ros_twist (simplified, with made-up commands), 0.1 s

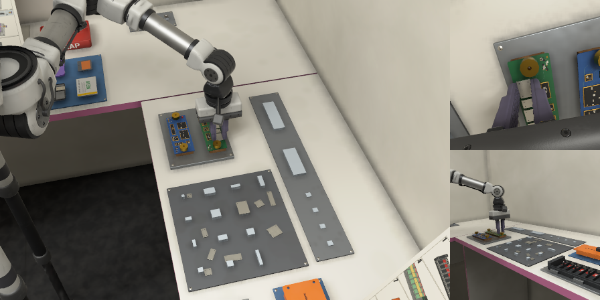R 681 85 30, -1 0 -100, -100 9 1, 17. Base. Camera 389 -861 1018, 21 65 -73, 95 -31 0

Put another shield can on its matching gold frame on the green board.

twist: {linear: {x: 0.000, y: 0.000, z: 0.004}, angular: {x: 0.00, y: 0.00, z: 0.00}}
gripper: {position: 0.032}
cmd_vel: {linear: {x: 0.000, y: 0.000}, angular: {z: 0.00}}
